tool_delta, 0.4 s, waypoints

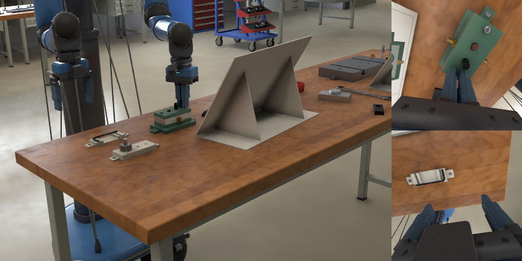R -368 440 1490, 0 100 0, -72 0 -69, 94. L -55 502 1654, 0 100 0, -88 0 48, 8. Base. Camera 571, -1 34 94, 100 3 0

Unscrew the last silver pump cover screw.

R500500500500500500500 L500500500500499432515 B500500500
